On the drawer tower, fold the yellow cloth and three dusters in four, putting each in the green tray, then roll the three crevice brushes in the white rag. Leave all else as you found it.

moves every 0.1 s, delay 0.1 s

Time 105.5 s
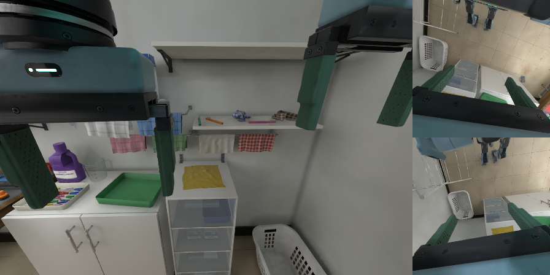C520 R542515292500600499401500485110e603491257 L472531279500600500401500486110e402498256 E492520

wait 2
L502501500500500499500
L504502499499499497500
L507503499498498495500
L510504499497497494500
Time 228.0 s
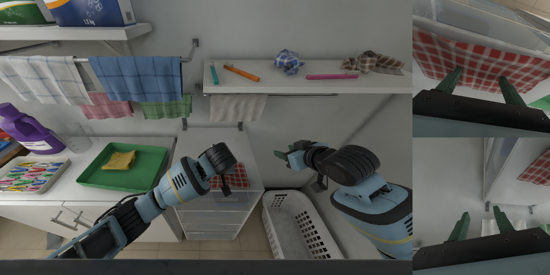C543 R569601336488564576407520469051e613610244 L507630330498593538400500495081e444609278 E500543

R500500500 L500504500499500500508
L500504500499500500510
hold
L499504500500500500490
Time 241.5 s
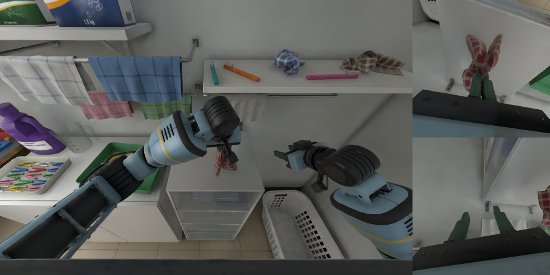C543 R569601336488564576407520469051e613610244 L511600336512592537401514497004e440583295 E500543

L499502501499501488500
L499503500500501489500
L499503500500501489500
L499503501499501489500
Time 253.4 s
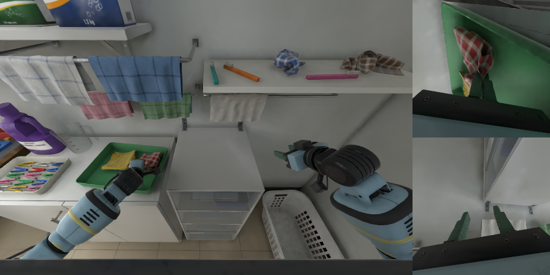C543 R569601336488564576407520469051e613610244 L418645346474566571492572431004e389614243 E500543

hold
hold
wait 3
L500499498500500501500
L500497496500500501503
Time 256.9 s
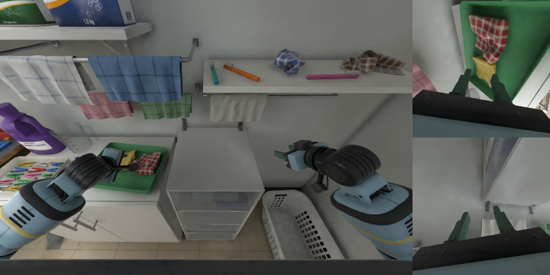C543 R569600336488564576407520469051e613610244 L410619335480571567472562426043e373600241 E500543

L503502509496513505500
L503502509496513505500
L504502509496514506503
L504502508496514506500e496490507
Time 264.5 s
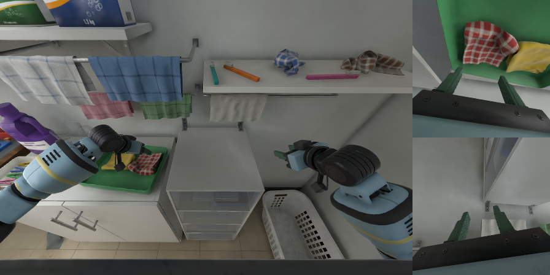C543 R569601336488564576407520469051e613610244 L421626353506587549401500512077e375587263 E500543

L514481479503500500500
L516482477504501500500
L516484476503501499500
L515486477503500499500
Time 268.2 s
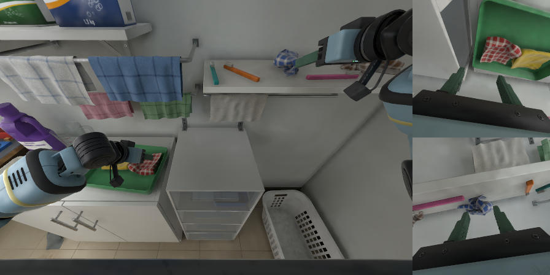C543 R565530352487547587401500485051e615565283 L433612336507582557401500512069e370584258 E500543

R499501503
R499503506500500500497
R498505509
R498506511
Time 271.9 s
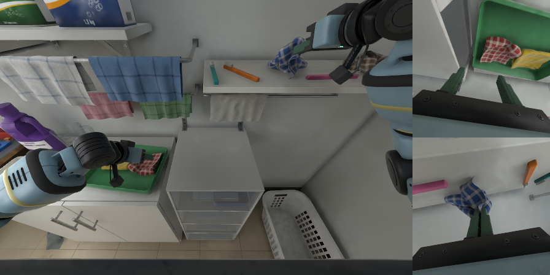C543 R560523362482543588402500480003e609562289 L432612336507582557401500512069e370584258 E500543

R495475498503498500500
R496475497504498501500
R495475497504498501500
R495475497504498501500
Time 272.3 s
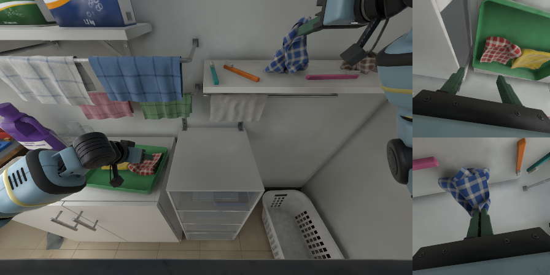C543 R558512360478538590403500476003e607556291 L433612336507582557401500512069e370584258 E500543

R495475497505498501500
R496475496505498501500
R496475496505498501500
R495476496504498501500
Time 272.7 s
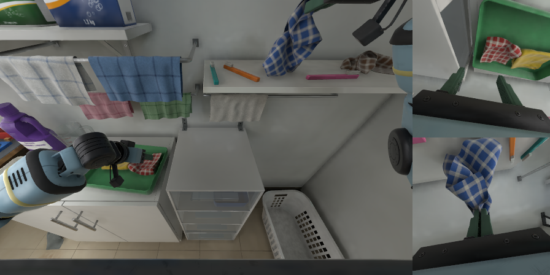C543 R556501359475532591404500474003e604551293 L433612336507582557401500512069e370584258 E500543

R495477497504499501500
R496478497504499501500
R497483497503499501500
R498488498503499501500
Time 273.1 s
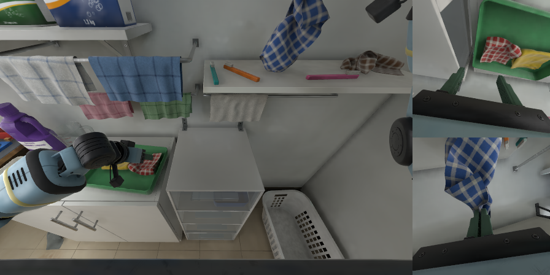C543 R554492358473526593404500472003e602546294 L433612336507582557401500512069e370584258 E500543

R499494499
hold
hold
hold
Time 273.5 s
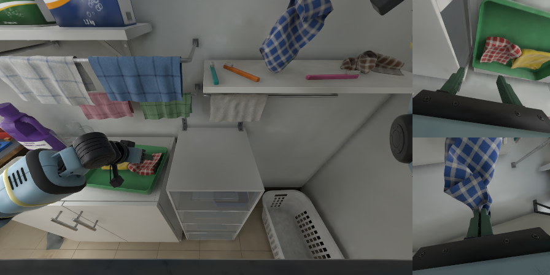C543 R553490357472524593404500471003e601545294 L433612336507582557401500512069e370584258 E500543

hold
hold
hold
hold
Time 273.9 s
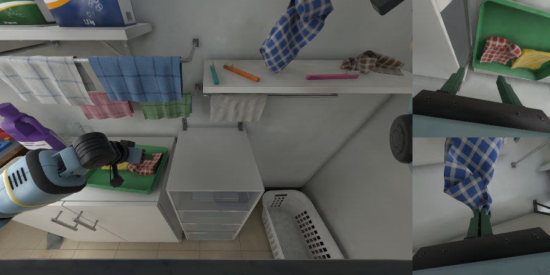C543 R553490357472524593404500471003e601545294 L433612336507582557401500512069e370584258 E500543

hold
hold
hold
hold
hold
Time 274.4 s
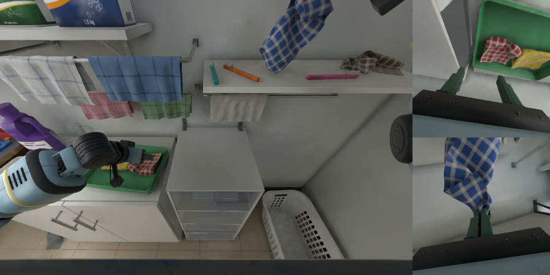C543 R553490357472524593404500471003e601545294 L433612336507582557401500512069e370584258 E500543

hold
hold
R498495493500497500500 L501498499501501500500
R495491486501495501500 L502496498502502500496
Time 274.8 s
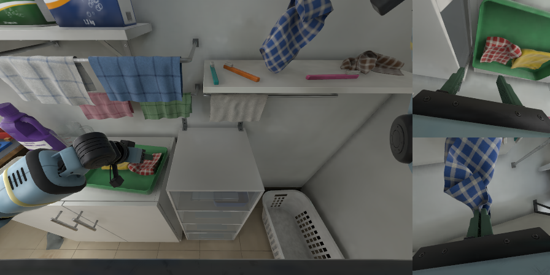C543 R553490357472524593404500471003e601545294 L433612336507582557401500512069e370584258 E500543

R492488478502493501500 L502494497504503499500
R489488474503492501500 L503493496505503499496
R486490472503490501500 L504491496505503499500
R484494472503489501500 L505491496505504499496
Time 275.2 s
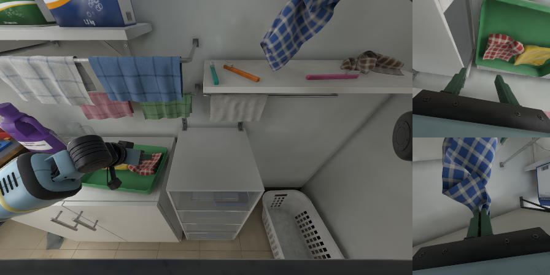C543 R550484347462521590408500461003e602543294 L434609334511578562401500516062e368583256 E500543

R482499473502489501500 L506492496506504499500
R481503474501489501500 L506492496507504499497
R478510475501489500500 L506492496508504498500
R477517476500490500500 L507493496507505498497
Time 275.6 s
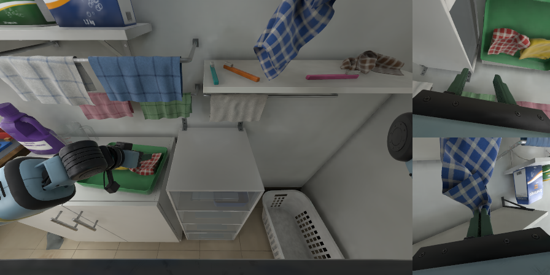C543 R542485335448518583415500447003e601545294 L436606333516572568403500522055e366583253 E500543

R476523479500490500500 L508493497507505498500
R477526482500489500500 L508493497507504498500
R479527487499490500500 L507494497507504498500
R481527492499491499500 L507493497506504498497
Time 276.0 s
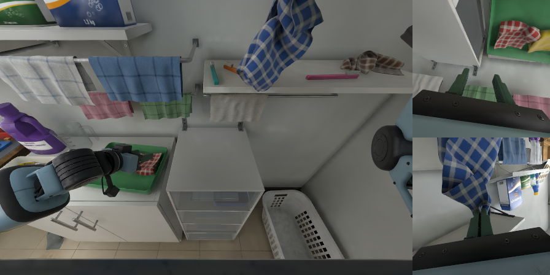C543 R532495327436517574424500435003e600553295 L440603331522564574404500529052e365582249 E500543

R483529495499493499500 L506494497506504498500
R484531496499494499500 L506494497505503498500
R485533496499494499500 L506495497505503498500
R486534497499494499500 L506494497506504498497
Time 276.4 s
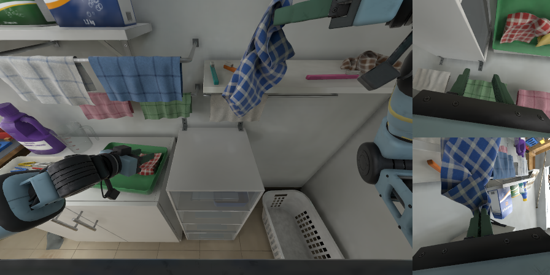C543 R525507324429519567431500427003e599564294 L442600330528557577406500534049e363582246 E500543

R487535498499494499500 L505495497506504498500
R487536499499494499500 L505495497505503498500
R488536499499495499500 L505495497505503498500
R489535500500496499500 L505494497505503498500
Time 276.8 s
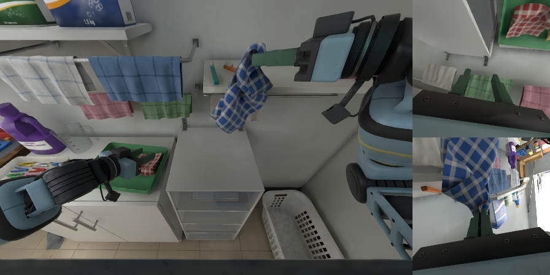C543 R519523323423521561438500422003e598577291 L445598329534549580408500539046e362582244 E500543

R489534500500497499500 L505494498505504497500
R489534500499497499500 L505495498506504497496
R490534501499498499500 L504494497506504497500
R490535502499498499500 L504494496506504497500
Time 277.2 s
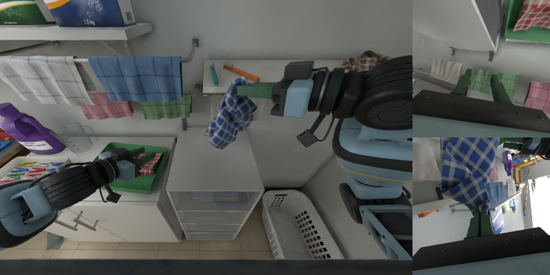C543 R515537323421523557441500419003e598589285 L447595328540541582410500544042e361581241 E500543

R492533502499498499500 L504494497506503497500
R493530502 L504495497505503498500
R494524502499499499500 L504495498504503498500
R496518502 L503496499503502498500
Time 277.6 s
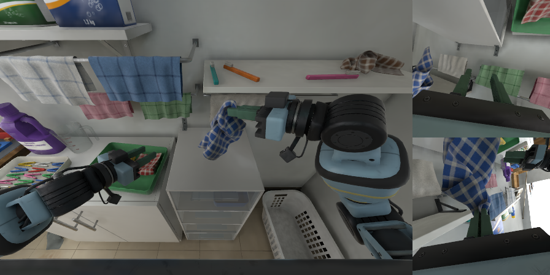C543 R511551324420524555443500418003e598598277 L449593326545533583412500548042e360581238 E500543

R498510501500499500500
L500500499
hold
L500500500
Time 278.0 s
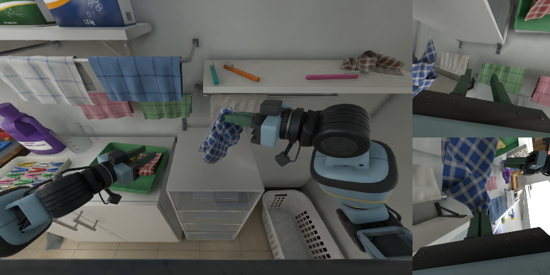C543 R510555324420524554444500417003e599601275 L449592326547531583413500549042e360581237 E500543

hold
hold
hold
hold
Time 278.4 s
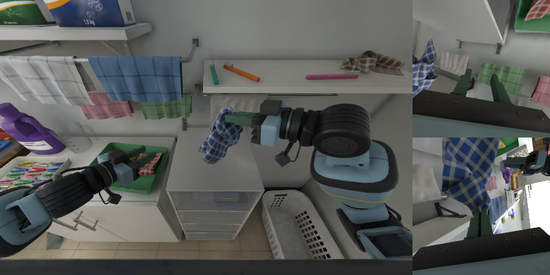C543 R510555324420524554444500417003e599601275 L449592326547531583413500549042e360581237 E500543

hold
hold
hold
hold
hold
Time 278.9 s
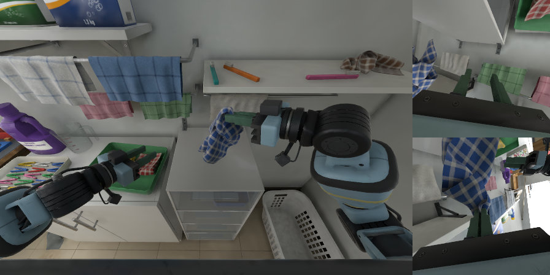C543 R510554324420524554444500417003e599601275 L449592326547531583413500549042e360581237 E500543

hold
hold
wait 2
L504502500500503500500
L509505501501506499500
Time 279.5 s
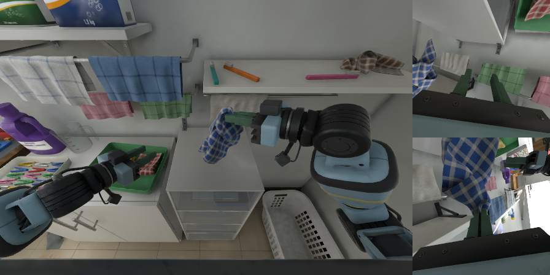C543 R510554324420524554444500417003e599601275 L449592326547531583413500549042e360581237 E500543

L514509502501508499500
L517511502501510499500
L520512502502512498500
L522512502502513498500
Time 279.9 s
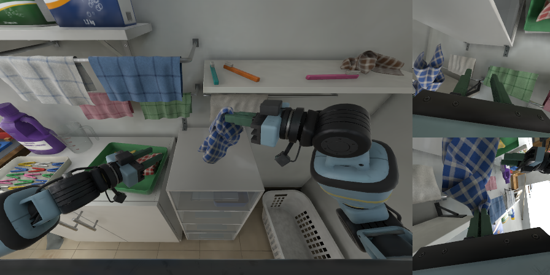C543 R510555324420525554444500417003e599601275 L455595327556529577419500559042e361583239 E500543

L523513502502513498500
L522513502502513498500
L522513502501513498500
L522513502502513498500
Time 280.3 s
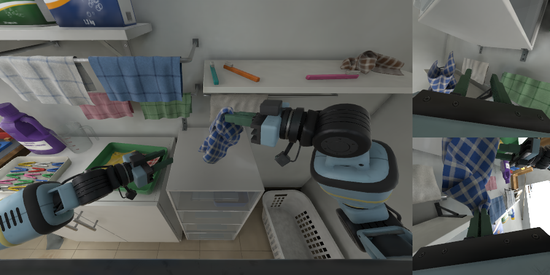C543 R510555324420525554444500417003e599601275 L464601328571525566432500573042e364584245 E500543

L521512502502512499500
L519511502501511499500
L515509502501509499500
L511507501501507499500
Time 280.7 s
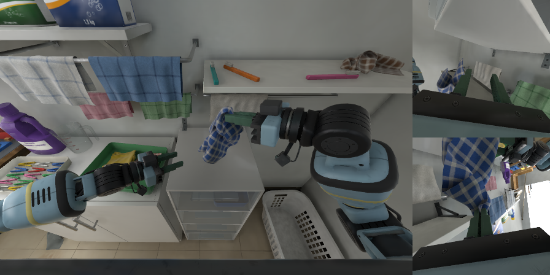C543 R510554324420524554444500417003e599601275 L474606328582522552446500584042e366579256 E500543

R500500500 L506504500
hold
hold
hold
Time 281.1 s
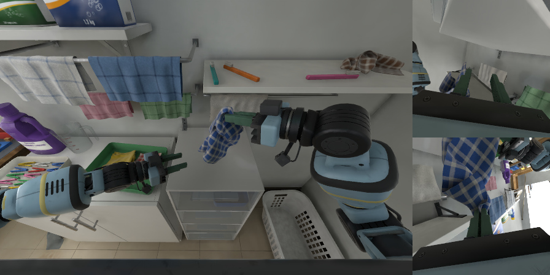C543 R510554324420524554444500417003e599601275 L476608329586521547452500588042e368576261 E500543

R500497500 L501498500501502498500
R500495500 L502495500501503496497
R500492500 L504493500502504494500
R500490500 L506492499503505492500
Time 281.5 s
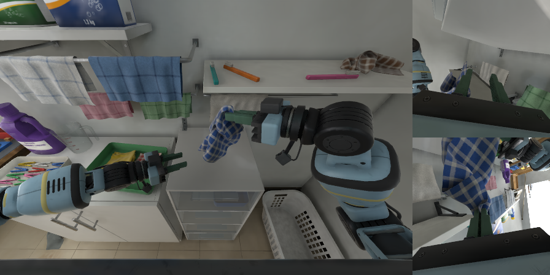C543 R510553324420525554444500417003e598600275 L477607329588517545454501589039e368575262 E500543

R500488500 L506491499503506491500
R500487500 L506490498503507490500
R500486500 L506489499503507490500
R500487500 L507489499503507490500
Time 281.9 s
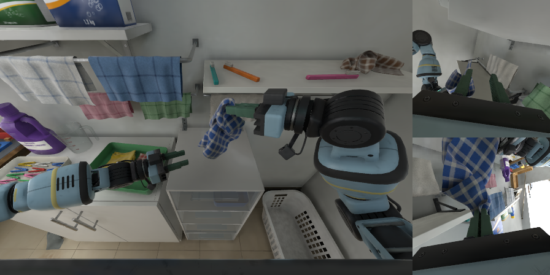C543 R510548324420525554444500417003e598597279 L480603328593502537463502593039e370574265 E500543

R500487500 L507490499503506490500
R500487500e495492509 L507490499504506489500
R500487500e495492509 L507489499504507489500
R500487500 L507490499503507490497
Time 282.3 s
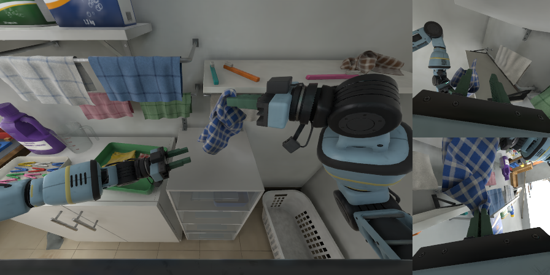C543 R510542324420525554444500417003e596593283 L483599328595486527473502596039e373576269 E500543

R500487500 L507490499503506490500
R500487499 L507490498503506490500
R500487500 L506490499503506490500
R500489500 L506491499503506491500
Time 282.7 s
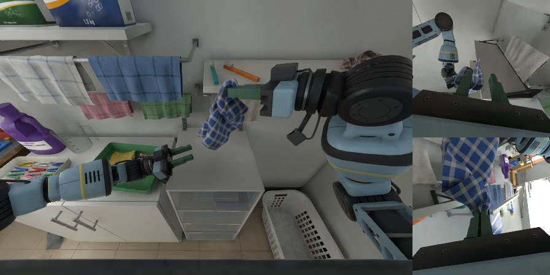C543 R510537324420524554444500417003e595589286 L486594327594471517482501598036e378579273 E500543

R500491500 L505493499502505493500
R500493500 L503494500502503495500
L501497500501501497500
hold
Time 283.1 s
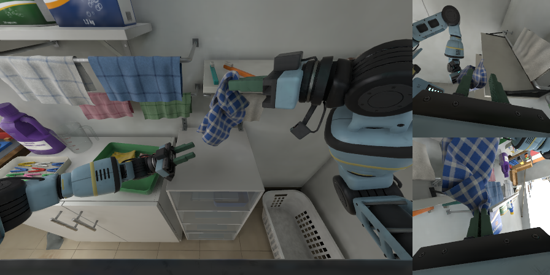C543 R510533324420524554444500417003e595585289 L487591327592462510488499599036e382581276 E500543

hold
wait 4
L504499500
L508497501
L512496501
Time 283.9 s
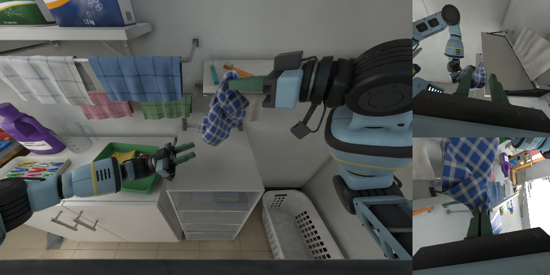C543 R510533324420524554444500417003e595585289 L488591327592461511488500599036e383582276 E500543

L515495501
L517494501
L518494502
L518494502
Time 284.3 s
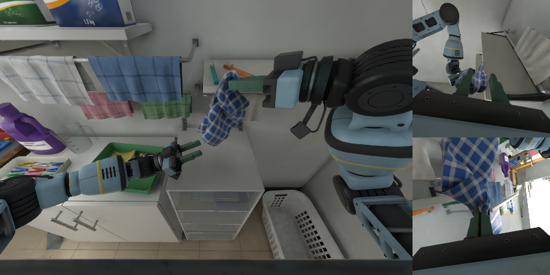C543 R510533324420525554444500417003e595585289 L494589328592461511488500599036e386583278 E500543

L519494502
L517494501
L516495501
L512496501
